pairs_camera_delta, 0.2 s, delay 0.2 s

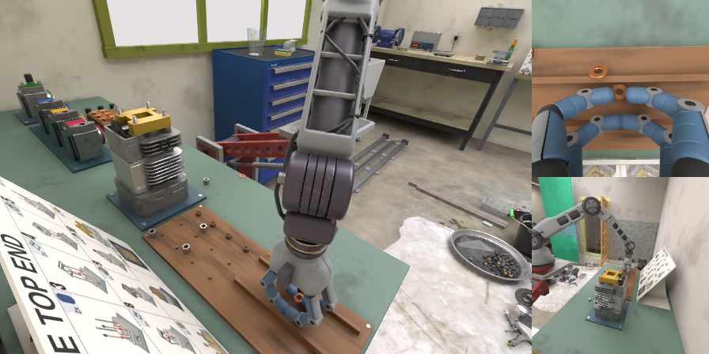R 47 222 468, -7 85 53, 76 39 -53, 12, tips 19 -15 131, 18 14 130, -18 6 130, -18 -6 130. Camera 445, 7 -85 -53

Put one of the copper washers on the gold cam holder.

position x=-29 y=-57 z=-9 rotation rx=-0.1 ry=+1.1 rz=+0.7 grip=-12 thumb thumb_x=+0 thumb_y=+5 thumb_z=-3 index index_x=+0 index_y=-8 index_z=-4 middle middle_x=+0 middle_y=-6 middle_z=-3 ring ring_x=+0 ring_y=+7 ring_z=-3
